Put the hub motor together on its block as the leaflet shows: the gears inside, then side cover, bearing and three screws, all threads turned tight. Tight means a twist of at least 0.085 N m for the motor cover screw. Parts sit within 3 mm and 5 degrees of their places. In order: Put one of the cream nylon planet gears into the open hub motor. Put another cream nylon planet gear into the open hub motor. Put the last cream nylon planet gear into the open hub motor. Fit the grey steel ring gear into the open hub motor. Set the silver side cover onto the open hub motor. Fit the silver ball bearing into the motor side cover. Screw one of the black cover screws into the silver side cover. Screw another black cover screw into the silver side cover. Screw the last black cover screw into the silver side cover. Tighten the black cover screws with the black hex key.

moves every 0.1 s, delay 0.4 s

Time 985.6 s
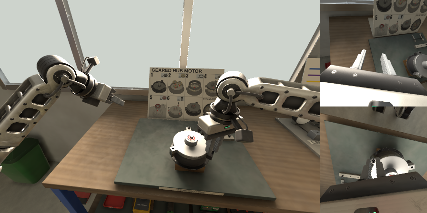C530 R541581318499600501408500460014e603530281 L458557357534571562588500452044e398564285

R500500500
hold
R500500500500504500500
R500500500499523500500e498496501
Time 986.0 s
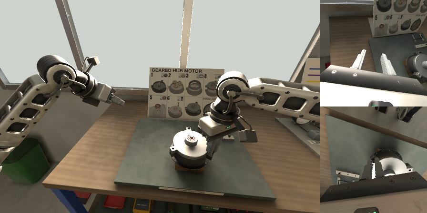C530 R541581318499600501409500459009e603530281 L458557357534571562588500452044e399564285

R500500500499543500500
R500500500500552500500
R500500500500554500500
R500500500500554500500
R500500500500554501500e499495500
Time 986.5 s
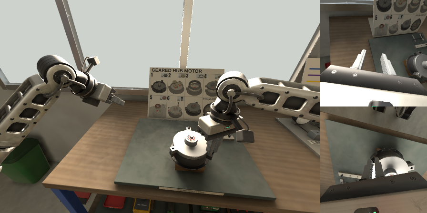C530 R541581318500600500400500492009e603529281 L458557357534571562588500452044e399564285

R500500500500554501500
R500500500500554500500
R499500500500554500500
R499500500500554501500
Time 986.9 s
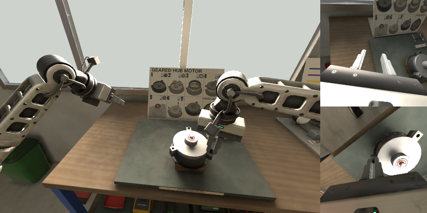C530 R541580318500600501427499568009e603527281 L458557357534571562588500452044e399564285

R499500500500554501500e499496500
R499500501500554501500
R499500501500554500500
R500500501500555501500
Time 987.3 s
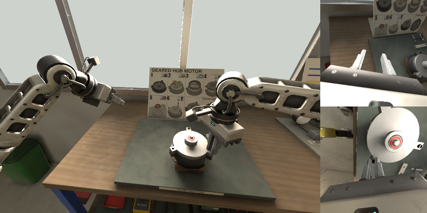C530 R541581318500600501491499600009e603527281 L458557357534571562588500452044e398564285

R500500501500554501500e500495499
R500500501500554500500
R500500501500554500500
R500500501500554500500
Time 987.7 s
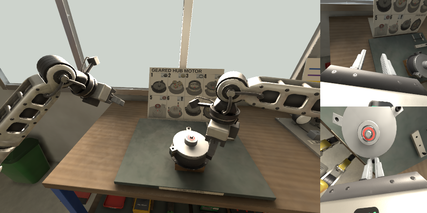C530 R541581318500600500567500574009e603526281 L458557357534571562588500452044e398564285

R500499501500554500500
R500499501500554501500
R500499501500555501500e500495499
R500499501500555500500
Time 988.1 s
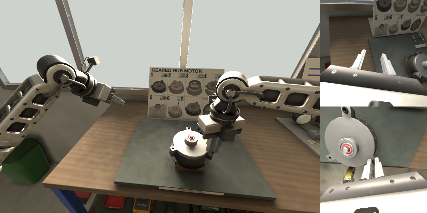C530 R541581318500600501600500500009e602524280 L458557357534571562588500452044e398564285

R500499501500554500500
R500499501500554500500
R500499500500554500500e498494500
R499499500500551501510
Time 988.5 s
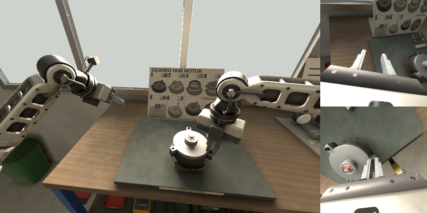C530 R541581318499600500567501426009e602522280 L458557357534571562588500452044e399564285

R499500501500532501506
hold
R500500500
R500500499500500500500
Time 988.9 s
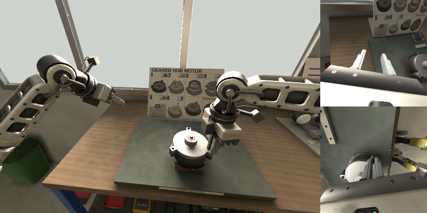C530 R541581318500600500492500400009e602521280 L458557357534571562588500452044e398564285

hold
hold
hold
R501500500500477500500
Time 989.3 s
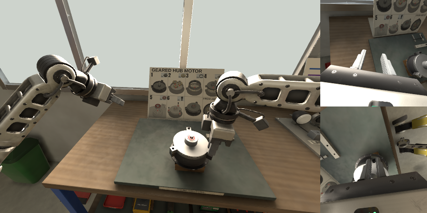C530 R540581318499600501474500404015e602520280 L458557357534571562588500452044e399564285

R501500500500454500500
R500500500500446499500
R500500500500445499500e499501501
R499500500500445500500
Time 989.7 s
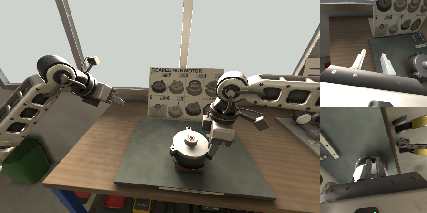C530 R541580318499600501488500401015e602521280 L458557357534571562588500452044e399564285

R500500500501446500500
R500500500501446500500
R500500500500446500500
R500500500500446500500e500500500
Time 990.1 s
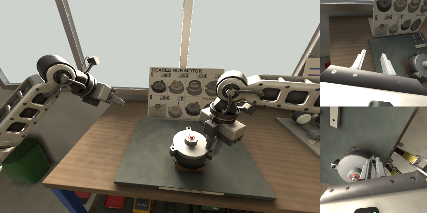C530 R541580318500600500565500424015e602522280 L458557357534571562588500452044e399564285

R500500500500445500500
R500500500501445500500
R500501500501446500500
R500500500500446499500
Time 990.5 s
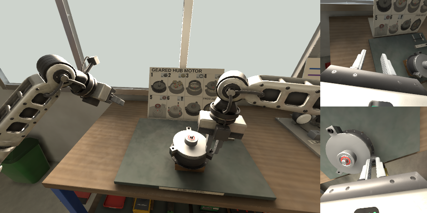C530 R541580318499600500600501497015e602524280 L458557357534571562588500452044e399564285

R500499500500449499500
R500496500500468500500
R501492501500489500500
R504491505500496500500
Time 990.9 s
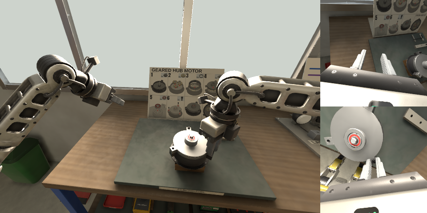C530 R541580318500600500569500572015e602525281 L458557357534571562588500452044e399564285

R508494509500494500500
R515499514500490500500
R520504519500487500500
R523508523500484500500
